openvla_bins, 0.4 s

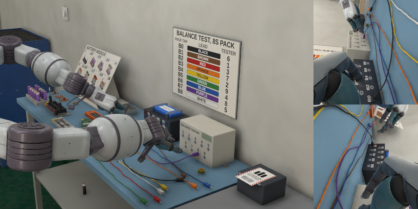R 74 168 1666, 71 45 54, -41 -36 84, 6, tips 21 39 153, 24 76 155, 9 54 93. L -157 47 1941, 58 47 66, -70 -11 70, 41, tips 21 -16 153, 21 -100 155, 9 -54 93. Base. Camera 763, 0 -95 -32

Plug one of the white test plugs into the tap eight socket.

125 133 94 129 153 137 12 128 128 128 128 128 128 128 128 128 84 124 125 113 77 120 88 128 128 128 128 128 128 128 128 128 128 128 128
